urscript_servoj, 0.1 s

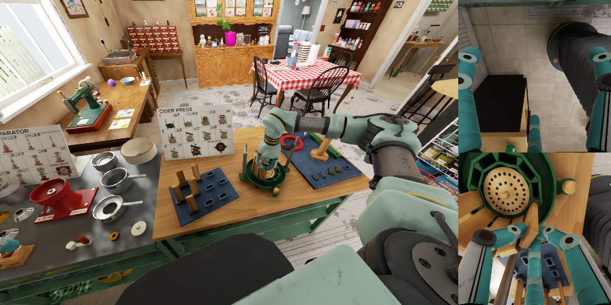R joints 84 61 -94 105 -127 98 60, 467 -351 152, 2 -2 -100, -70 71 -2, 7, tips 0 -20 147, 6 3 147, -6 3 147. L joints 102 80 -69 131 -126 148 -73, 293 379 363, 0 0 -100, 36 -93 0, 142, tips 0 82 147, 71 -41 147, -71 -41 147. Torso joints 429. Base. Head -22 43. Camera 102 -30 669, 68 -27 -69, -37 -93 0
servoj([1.4689, 1.0602, -1.6388, 1.8391, -2.2114, 1.7167, 1.0537]) # right
rq_move(242) # right
set_thumb([0.000, -0.020, 0.147]) # right
set_index([0.006, 0.003, 0.147]) # right
set_middle([-0.006, 0.003, 0.147]) # right
servoj([1.7828, 1.3986, -1.2096, 2.2856, -2.1981, 2.5820, -1.2786]) # left
rq_move(0) # left
set_thumb([0.000, 0.082, 0.147]) # left
set_index([0.071, -0.041, 0.147]) # left
set_middle([-0.071, -0.041, 0.147]) # left
set_torso([0.429])
set_base([0.000, 0.000, 0.0000])
set_head([-0.3773, 0.7532])

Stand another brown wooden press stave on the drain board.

servoj([1.4588, 1.0575, -1.6384, 1.8359, -2.2150, 1.7068, 1.0594]) # right
rq_move(255) # right
set_thumb([0.000, -0.010, 0.143]) # right
set_index([-0.001, -0.003, 0.142]) # right
set_middle([0.000, -0.003, 0.142]) # right
set_base([0.000, 0.000, 0.0002])
